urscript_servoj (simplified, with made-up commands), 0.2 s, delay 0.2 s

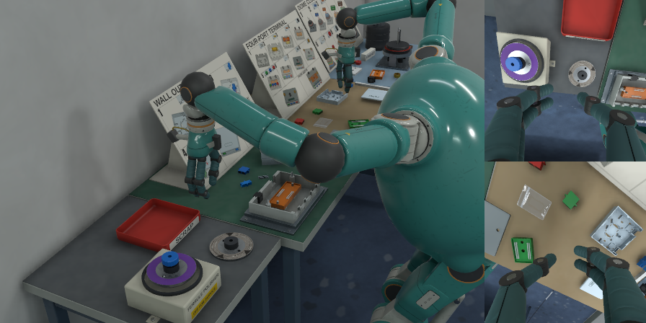R joints 97 113 -77 119 106 -82 87, 374 -430 102, -1 1 -100, 52 -86 -1, 26, tips 0 -22 146, 12 21 147, -12 21 147. L joints 112 105 -74 95 -72 103 -73, 427 477 222, 0 0 -100, 0 -100 0, 36, tips 0 27 146, 12 -26 147, -12 -26 147. Torso joints 425. Base. Camera -175 1494 955, 39 -78 -50, -91 -42 -5
right: servoj([1.6917, 1.9790, -1.3472, 2.0768, 1.8457, -1.4230, 1.5137])
right: rq_move(202)
right: set_thumb([0.000, -0.022, 0.146])
right: set_index([0.012, 0.021, 0.147])
right: set_middle([-0.012, 0.021, 0.147])
left: servoj([1.9579, 1.8391, -1.2987, 1.6513, -1.2606, 1.8052, -1.2716])
left: rq_move(183)
left: set_thumb([0.000, 0.027, 0.146])
left: set_index([0.012, -0.026, 0.147])
left: set_middle([-0.012, -0.026, 0.147])
set_torso([0.425])
set_base([0.000, 0.000, 0.0000])

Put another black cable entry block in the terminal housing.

right: servoj([1.7400, 2.0730, -1.5142, 1.8008, 1.8561, -1.4173, 1.2891])
right: rq_move(201)
right: set_thumb([0.000, -0.021, 0.145])
left: servoj([1.9584, 1.8388, -1.2985, 1.6513, -1.2613, 1.8060, -1.2714])
left: rq_move(182)
set_base([0.000, 0.000, -0.0001])
